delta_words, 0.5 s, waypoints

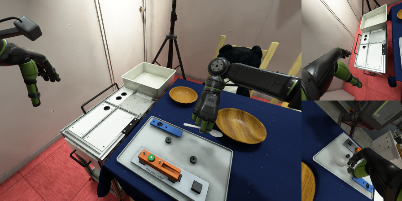R 203 414 339, -3 100 1, -42 0 -91, 5, tips 15 36 124, 24 56 125, 7 57 125, -10 41 63, -22 39 58. L -292 221 322, 0 100 0, 12 0 -99, 96, tips 15 12 123, 21 -106 124, 4 -106 125, -13 -107 122, -28 -104 102. Base. Camera 517, 0 63 77, 100 0 0

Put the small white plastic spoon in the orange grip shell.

R left 11 near 9 ccw 8 close 3t500502499i500499500m500499499r500500500l500500500 L right 0 B500500500
